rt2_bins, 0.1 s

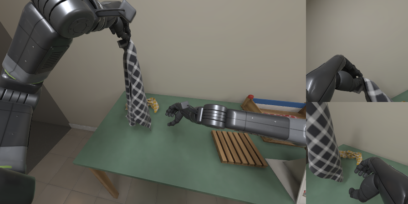R 463 21 236, -1 55 -84, 97 21 13, 44, tips 15 17 124, 21 76 126, 4 76 125, -12 77 121, -27 79 109. L 498 203 577, 69 1 -72, -72 0 -69, 0, tips 18 -42 124, 22 -53 126, 4 -44 125, -12 -47 121, -27 -48 109. Base. Head 12 38. Camera 77 19 636, 77 16 -62, 21 -98 0

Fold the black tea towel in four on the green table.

0 127 128 129 131 128 126 134 128 128 128 128 128 128 128 128 128 128 128 128 128 128 128 129 127 127 126 127 131 254 128 128 128 128 128 128 128 128 128 128 128 128 128 128 128 128 128 128 128 128
